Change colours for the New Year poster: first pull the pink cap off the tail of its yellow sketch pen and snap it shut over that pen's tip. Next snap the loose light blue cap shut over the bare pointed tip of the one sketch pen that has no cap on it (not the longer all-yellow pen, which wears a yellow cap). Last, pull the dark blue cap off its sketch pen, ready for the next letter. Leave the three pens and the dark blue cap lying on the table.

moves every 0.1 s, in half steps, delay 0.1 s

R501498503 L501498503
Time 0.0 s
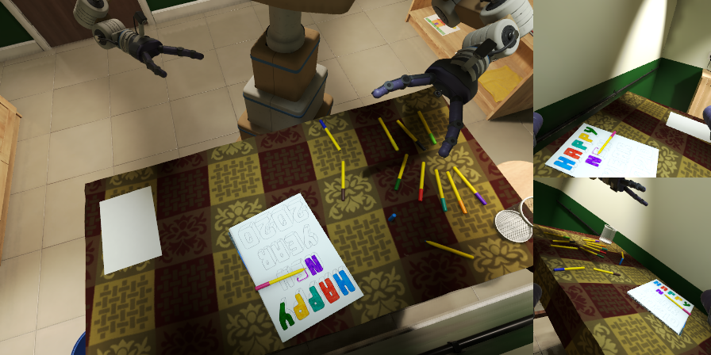C564 R434630396588507453459462417126t500426646i500574647e384610483 L554605325427507432433478571126t500575646i500426647e608617424

hold
hold
L499496502
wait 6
R499500502 L501502503
R499510502e501514498 L501512503e500512500
R501524503e503532499 L501524503e501528498
R501538503e503544499 L499536502e501538498
R499546502e501544496 L499544502e500540500
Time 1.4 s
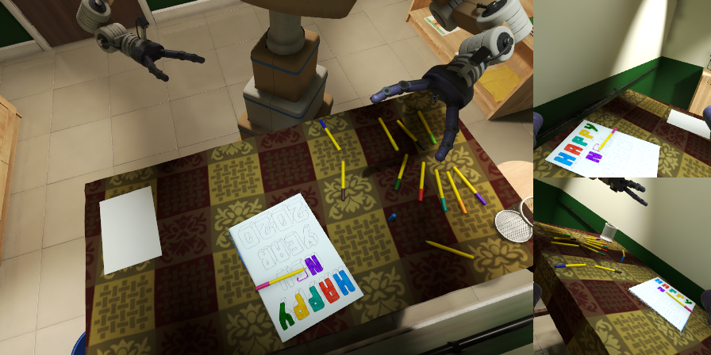C564 R434634396588507453459462417126t500426646i500574647e385613482 L554609325427507432433478571126t500575646i500426647e608620425

R499548502e502544494 L501548503e497542501
R501546503e501544496 L501546503e497542501
R501538503e501542498 L499538502e501540498
R501536503e500542500 L499536502e501538498
R501536503e501542498 L501536503e501538498
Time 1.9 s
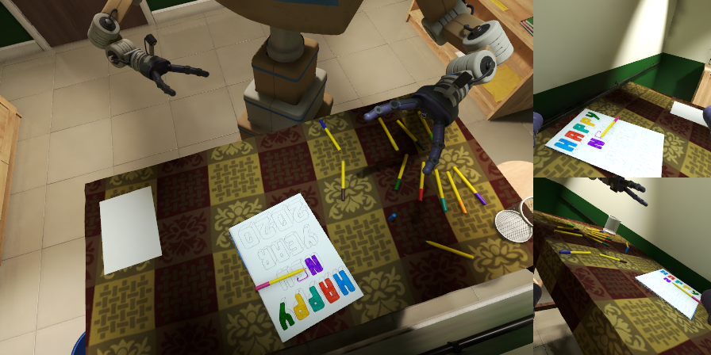C564 R434647396588507453459462417126t500426646i500574647e385625482 L554622325427507432433478571126t500575646i500426647e608631425

R500538500e501542498 L501538503e501540498
R500542500e499544497 L501540503e501542498
R499542502e500546500 L499540502e501542498
R499538502e500544500 L499536502e501540498
R501538503e500544500 L501536503e501540498
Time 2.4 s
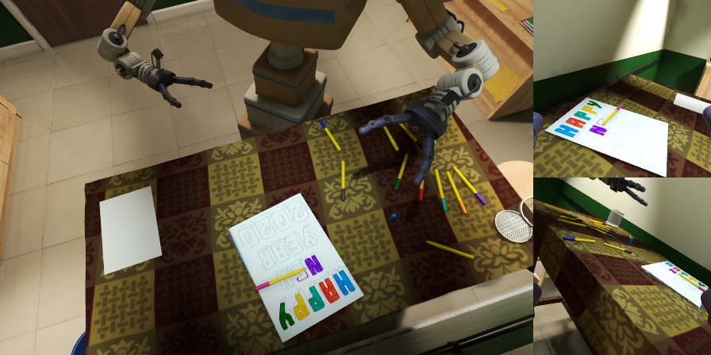C564 R434659396588507453459462417126t500426646i500574647e385637482 L554633325427507433433478571126t500575646i500426647e608642425

R501536503e500544500 L501538503e501540498
R501532503e500544500 L499534502e501540498
R499520502e497536501 L499520502e504532495
R499508502e498520499
hold
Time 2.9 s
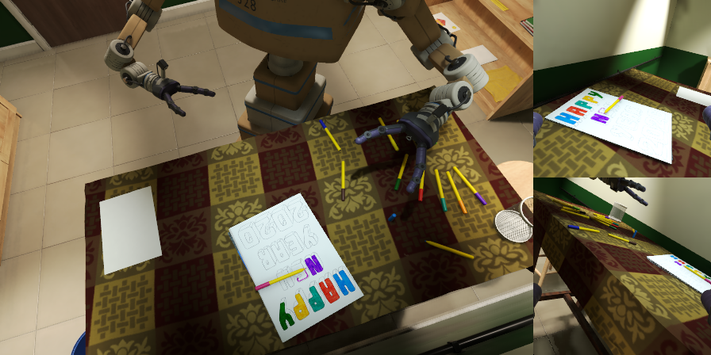C564 R434667396588507453459462417126t500426646i500574647e385649482 L554642325427507433433478571126t500575646i500426647e608652425

L501498503
hold
hold
L482508485501502492500t500496500i500505500
L461518463503504482500t500488500i500512500
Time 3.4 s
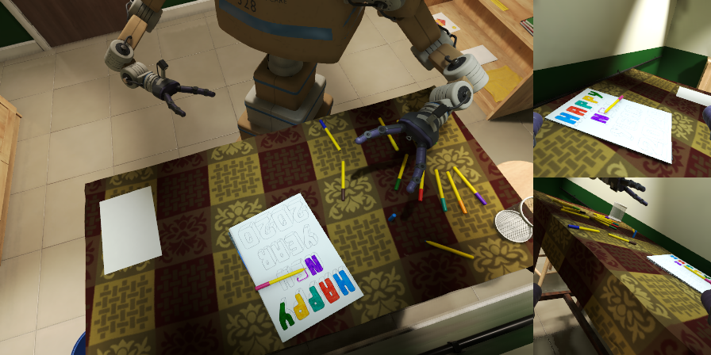C564 R434667396588507453459462417126t500426646i500574647e385650482 L553642325427508433433478571126t500574646i500426647e609653425

L438526444506508472500t500488500i500512500
L424532431508510464500t500490500i500511500
L419536427508510462500t500493500i500511500
L419536427508512462500t500495500i500511500
R501496503 L421536426508514462500t500495500i500511500
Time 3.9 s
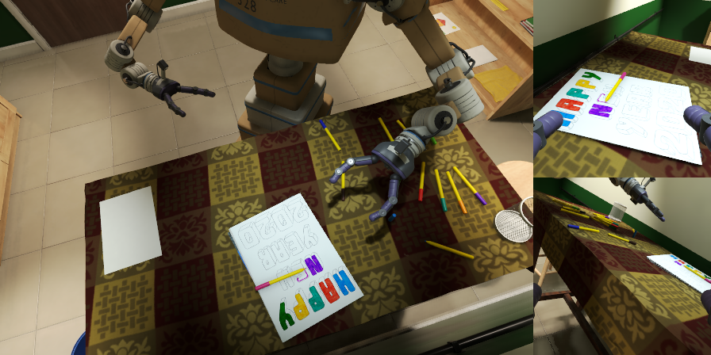C564 R434667396588507453459462417126t500426646i500574647e385650482 L535651307426532440435492576096t500558646i500445647e611648398

L420538424508514462500t500494499i500511497
L424538425508514462500t500493500i500511493e411462375
L424536425508516464500t500492500i500513487
L419532427509518467500t500492498i500512487
L419532432509520467500t500492494i500511491
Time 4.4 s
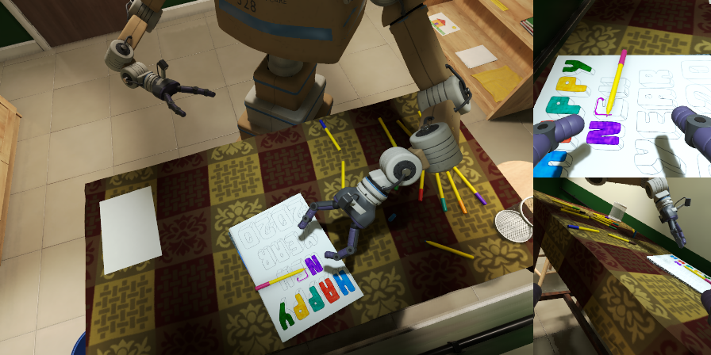C564 R434667396588507453459462417126t500426646i500574647e385650483 L514663286434559454447506584065t500547646i500465637e592637364

R501498503 L431526441507518471500t500492491i500510496
L447518455505512476500t500489489i500510499
L470508478503506486500t500489490i500505500
L490500494500502494500t500491494i500505500
Lt500494497i500504500
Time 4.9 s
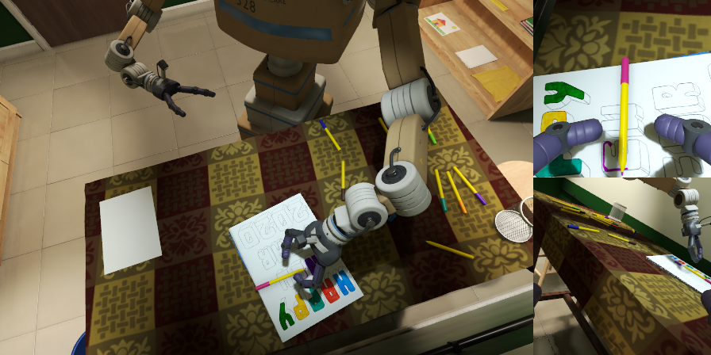C564 R434667396588507453459462417126t500426646i500574647e385650483 L500670274442574466459510591036t500530632i500478631e564621347

Lt500495499
Lt500496500
Lt500496499i500501499
L500496506t500495498i500505497
R501496503 L501494509t500495500i500501500
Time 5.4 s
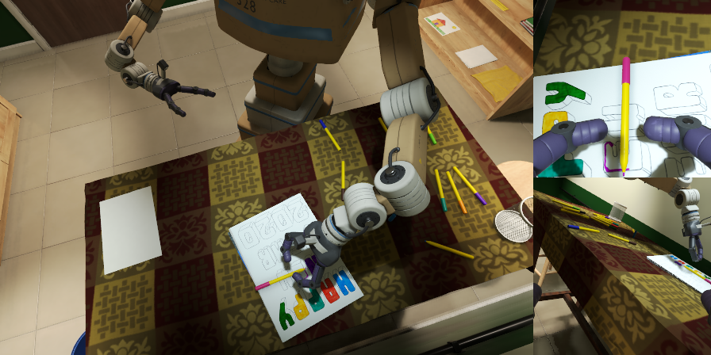C564 R434667396588507453459462417126t500426646i500574647e385650483 L500670274442574465459510591024t500523630i500482630e563620347

Lt500499500i500502500
R501496503 Lt500500501i500498501
Lt500499501i500498501
hold
L499500502
L496512499t500499500
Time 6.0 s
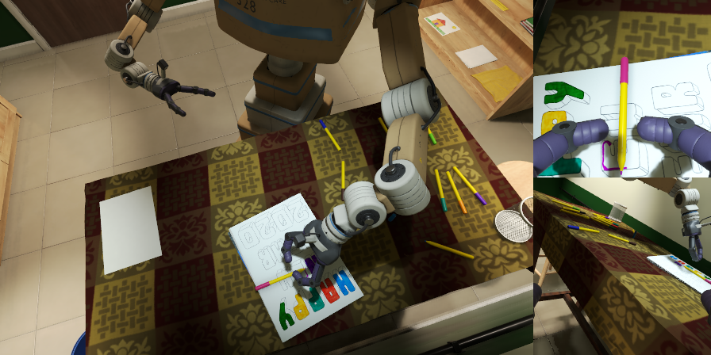C564 R434667396588507453459462417126t500426646i500574647e385650483 L500670274442574465459510591020t500519630i500482631e564621347

L494522493
L492530493500502500500
L494530493
L495528496
L497522501
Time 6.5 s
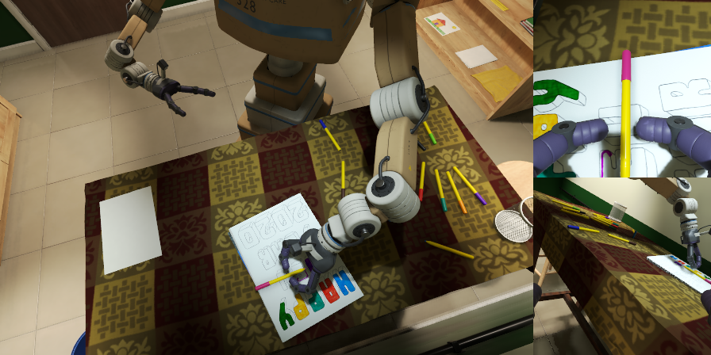C564 R434667396588507453459462417126t500426646i500574647e385650483 L498677272442574466460510591019t500518630i500482631e558619346

L500512504
L502504505
L502502505
hold
hold
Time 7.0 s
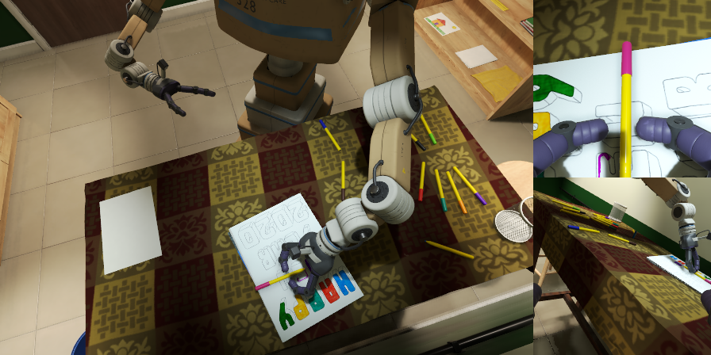C564 R434667396588507453459462417126t500426646i500574647e385650483 L498681271442574466460510591019t500518630i500482631e554618346

hold
hold
L502498507
hold
L502498507
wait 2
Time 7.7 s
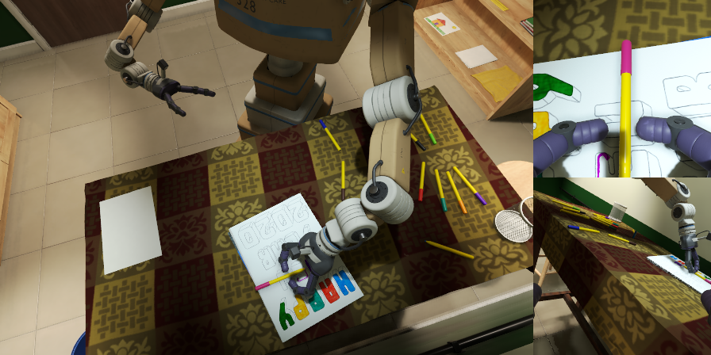C564 R434667396588507453459462417126t500426646i500574647e385650483 L498681271442574466460510591019t500518630i500482631e554618346

hold
hold
L502498507
hold
hold
L500504504
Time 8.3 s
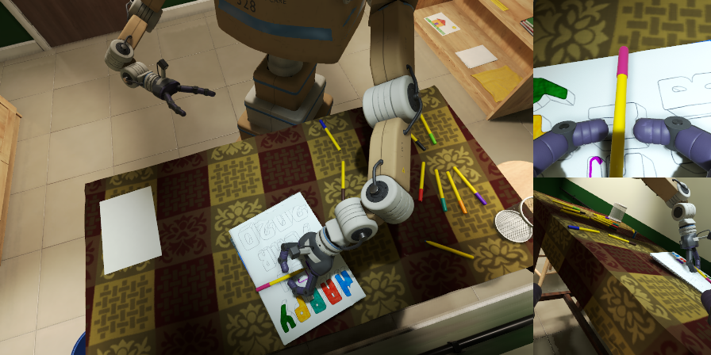C564 R434667396588507453459461418126t500426646i500574647e385650483 L498680271442574466460510591018t500517629i500482631e554617346

hold
hold
Lt500501501
hold
Lt500502501
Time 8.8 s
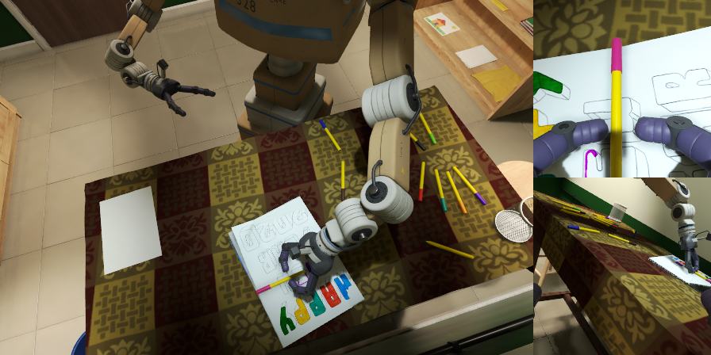C564 R434667396588507453459462417126t500426646i500574647e385650483 L498681271442574466460510591019t500518630i500482631e553617346

hold
Lt500496501i500505500
hold
Li500505500
L502498505t500497500i500505500
Lt500497500i500505500
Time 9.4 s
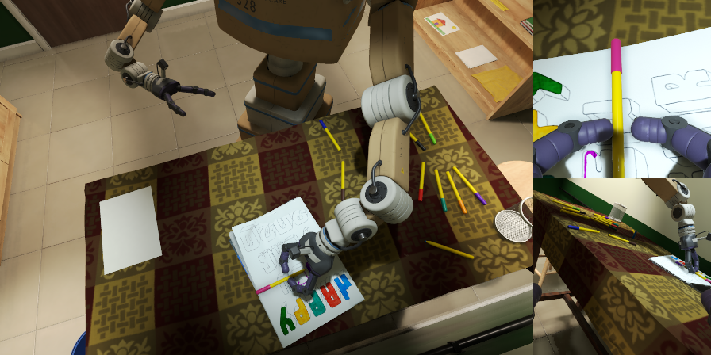C564 R434667396588507453459462417126t500426646i500574647e385650483 L498681271442574466460510591011t500514630i500487631e553617346

Lt500497500i500505500
L502498505t500496500i500505500
Lt500496500i500505500
Lt500499499i500503498
Lt500497498i500506496
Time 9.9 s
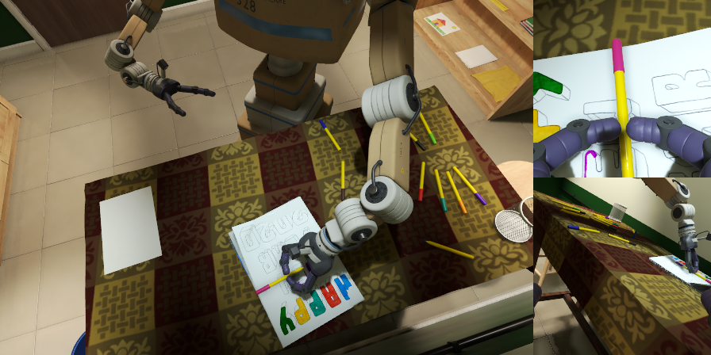C564 R434667396588507453459462417126t500426646i500574647e385650483 L498681271442574466460510591003t500511631i500492632e553617346

hold
hold
hold
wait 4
L500490506
L502482507
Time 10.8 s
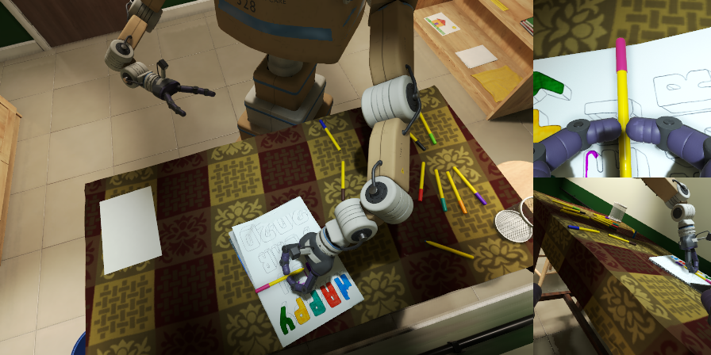C564 R434667396588507453459462417126t500426646i500574647e385650483 L498681271442574466460510591003t500511630i500492631e553617346

L502470505
L502460505t500498499i500505498
L500456506
L502462507
L502474505i500505497
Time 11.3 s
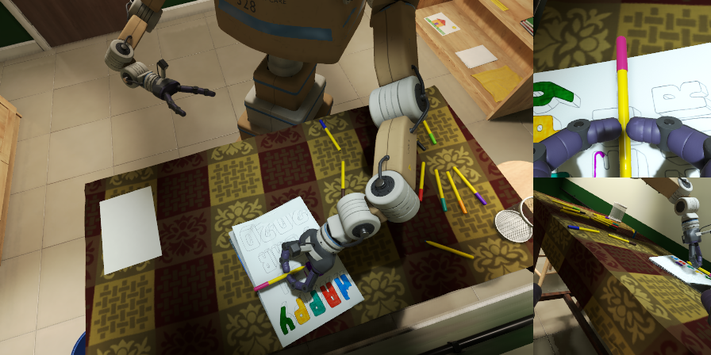C564 R434667396588507453459462417126t500426646i500574647e385650483 L498674271442574466460510591002t500511630i500492632e557618346

hold
hold
hold
hold
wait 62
R500490494494508509500t500502500i500498500 L485484516499506502500
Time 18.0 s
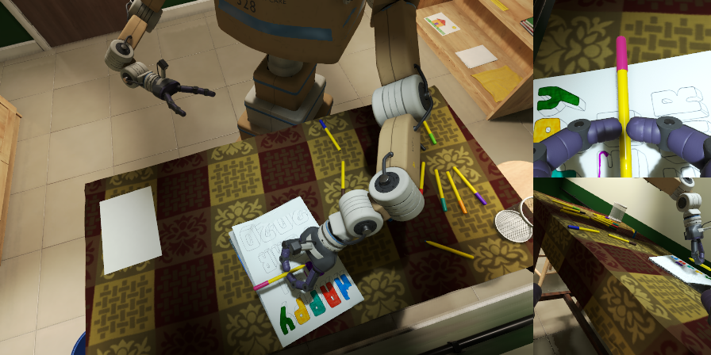C564 R434667396588507453459462417126t500426646i500574647e385650483 L498671271442574466460510591002t500511630i500492632e558617346

R500480483488516519500t500512500i500488500 L469470529498510506500t500495497i500507496
R498472471483522528500 L454460542496516511500t500493496i500511494
R498468463481526533500t500510499i500490499 L442456548497520514500t500492495i500513492
R495466457481530538500t500507499i500490499 L437458551497520514500
R492468454482530540500t500506500i500489500 L436460552496522516500i500512492
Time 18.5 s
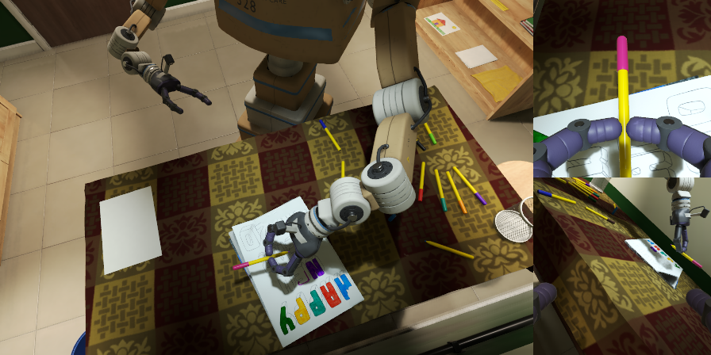C564 R434662389577517439456444429106t500438646i500561647e386651488 L488664279434569471469510595002t500511630i500492632e559620347

R494470450483528543500t500505500i500488500 L436466552495522517500
R493470448485526544500t500506500i500488497 L437470551493520517500i500513492
R492472443486526546500t500507500i500488493 L437474551493520517500i500512492
R491474441490526548500t500508500i500486486 L437480551493520517500
R492476439493524546500t500508498i500488487 L437486551493520517500
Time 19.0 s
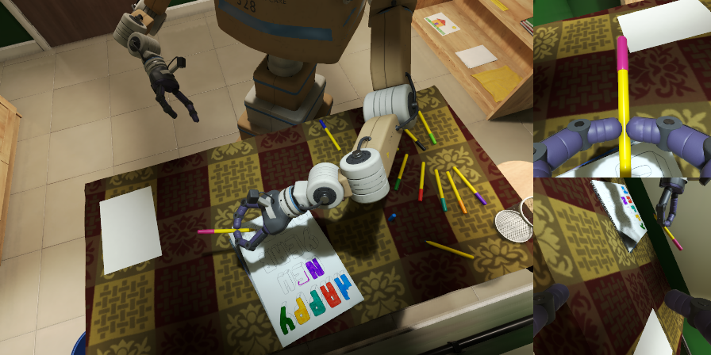C564 R430655373546533417471418451074t500450646i500540642e388652482 L468655293419556483488513598002t500511630i500492632e556625349

R491478434494524547500t500508495i500489492 L437490551493520517500
R489480429497522551500t500508492i500490497 L435494552493520517500
R489482429500522549500t500511489i500494499 L436500552493518517500
R489484425504522551500t500512489i500494499 L436504552493518519500
R489486423506520550500t500509493i500496500 L440508549493516519500
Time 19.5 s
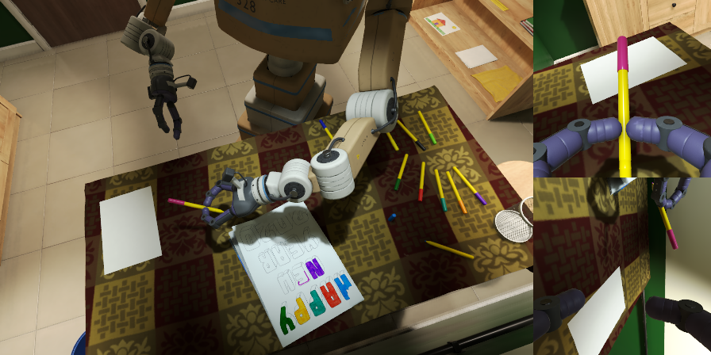C564 R426650353511543410501410457042t500466635i500524631e392651460 L450654307410542495503518598002t500511630i500492632e548630352

R489486418508520550500t500506497 L437516551493516519500
R486490420511520549500t500505499 L437518551491516518500
R488492433510516540500t500505500 L449516542492512514500
R490494449507512531500t500504499i500498499 L464512531496508511500
R494494472503508519500t500505499i500495498 L481506521497506507500
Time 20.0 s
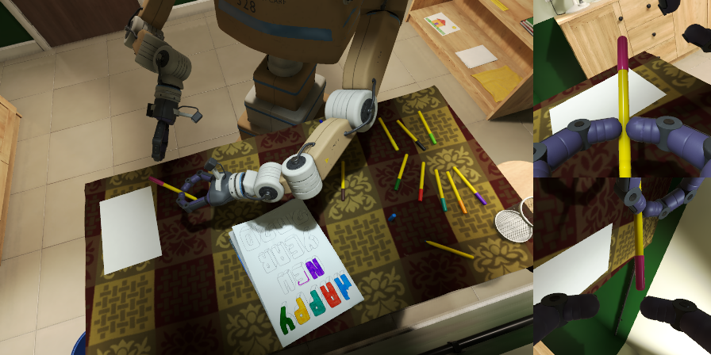C564 R422648333478547415529420448028t500476630i500521631e398639437 L434659319404528506514526596002t500511630i500492632e538632356

R497496492t500499500i500498500
Rt500501500i500496499
Rt500500501i500503501
hold
Rt500501500
hold
